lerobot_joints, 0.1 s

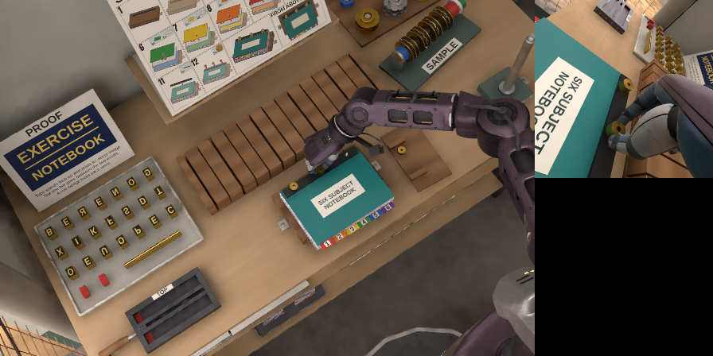R joints 76 36 -94 69 114 -48 -53, 570 -101 87, 0 2 -100, 30 95 2, 3, tips 12 31 105, 13 55 105, 6 37 58, -8 34 53, -18 33 47. Torso joints 689. Base. Camera 140 264 1413, 34 -18 -92, -64 -76 -9
{"j1.pos": 76.2, "j2.pos": 35.9, "j3.pos": -93.8, "j4.pos": 69.5, "j5.pos": 114.2, "j6.pos": -47.7, "j7.pos": -52.8, "grip.pos": 3, "thumb_x.pos": 11.8, "thumb_y.pos": 30.8, "thumb_z.pos": 104.7, "index_x.pos": 12.9, "index_y.pos": 54.8, "index_z.pos": 105.1, "middle_x.pos": 5.6, "middle_y.pos": 37.4, "middle_z.pos": 58.4, "ring_x.pos": -8.4, "ring_y.pos": 34.0, "ring_z.pos": 53.0, "little_x.pos": -18.0, "little_y.pos": 32.9, "little_z.pos": 47.1, "t1.pos": 688.7, "forward.pos": 0.0, "left.pos": 0.0, "turn_left.pos": 0.0}

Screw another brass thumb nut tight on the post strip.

{"j1.pos": 76.3, "j2.pos": 35.9, "j3.pos": -93.9, "j4.pos": 69.7, "j5.pos": 114.1, "j6.pos": -47.7, "j7.pos": -52.7, "grip.pos": 7, "thumb_x.pos": 14.8, "thumb_y.pos": 27.8, "thumb_z.pos": 103.7, "index_x.pos": 11.9, "index_y.pos": 58.8, "index_z.pos": 105.1, "middle_x.pos": 5.6, "middle_y.pos": 37.4, "middle_z.pos": 57.6, "ring_x.pos": -8.4, "ring_y.pos": 34.0, "ring_z.pos": 53.2, "little_x.pos": -17.7, "little_y.pos": 32.9, "little_z.pos": 47.0, "t1.pos": 688.7, "forward.pos": 0.1, "left.pos": 0.2, "turn_left.pos": 0.0}
